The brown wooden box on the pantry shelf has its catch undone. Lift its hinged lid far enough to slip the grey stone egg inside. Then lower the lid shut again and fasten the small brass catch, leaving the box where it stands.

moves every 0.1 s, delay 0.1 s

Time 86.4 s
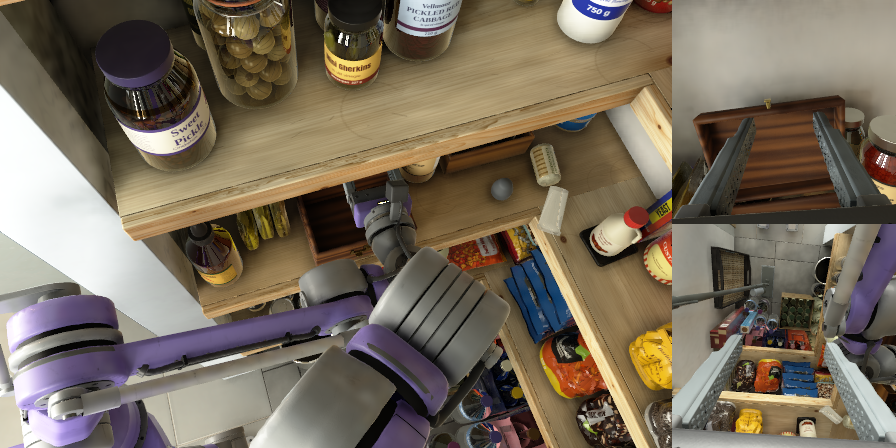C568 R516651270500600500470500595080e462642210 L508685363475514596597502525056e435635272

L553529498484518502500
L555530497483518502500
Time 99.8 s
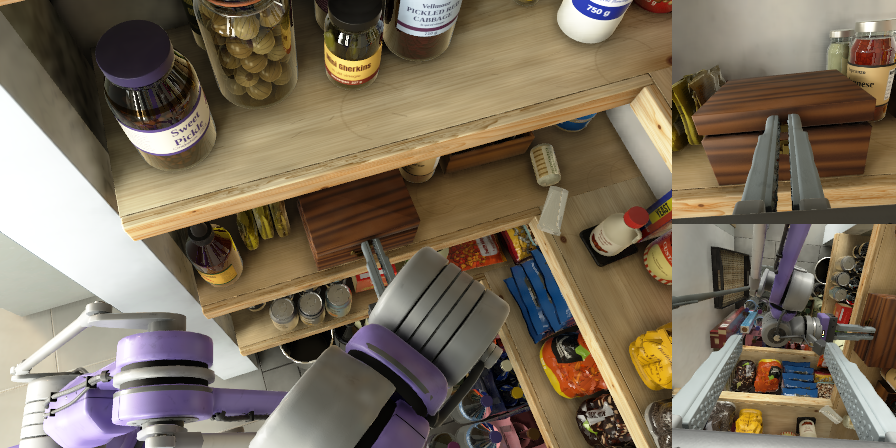C568 R516651270500600500470500595080e462642210 L514716331470510595595500530008e455647267

hold
L500501500
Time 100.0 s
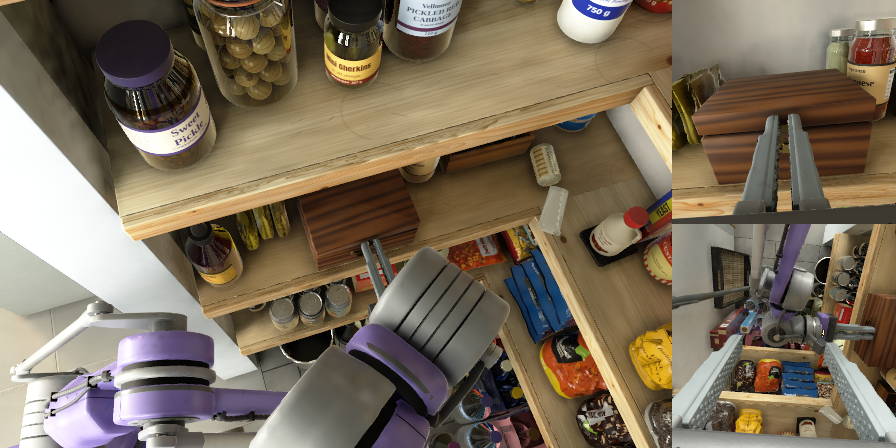C568 R516651270500600500470500595080e462642210 L514716331470510595595500530008e456647267

L500501500
L500501500
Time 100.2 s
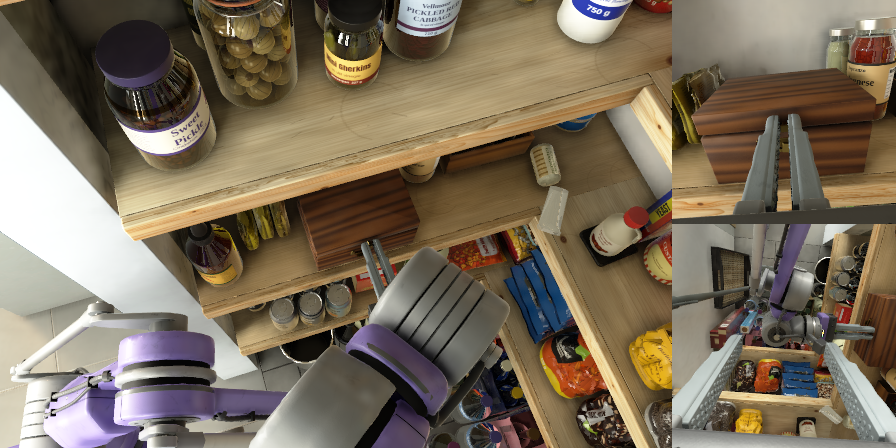C568 R516651270500600500470500595080e462642210 L514717331470510595595500530008e456647267

hold
hold
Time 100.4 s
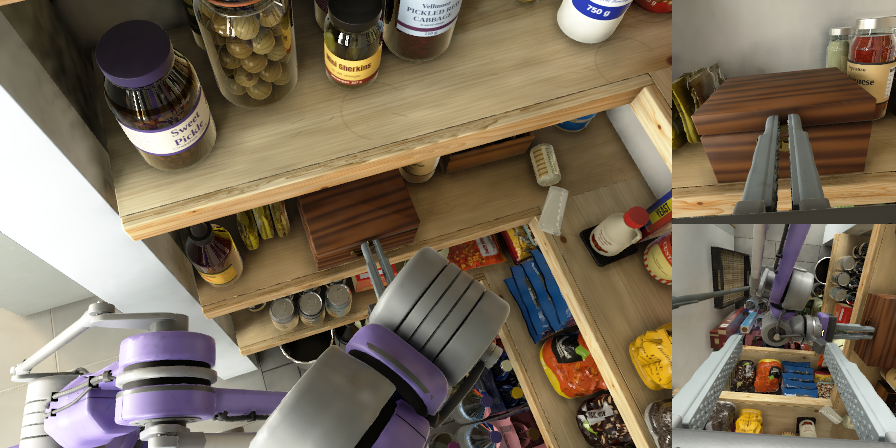C568 R516651270500600500470500595080e462642210 L514717331470510595595500530008e456647267

L500500500500500500510
hold
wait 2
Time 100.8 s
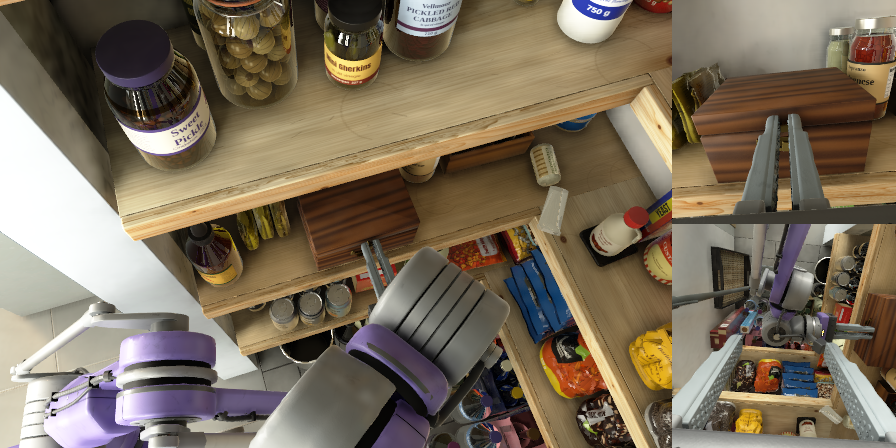C568 R516651270500600500470500595080e462642210 L514717331470510595595500530008e456647267

hold
hold
L501500497
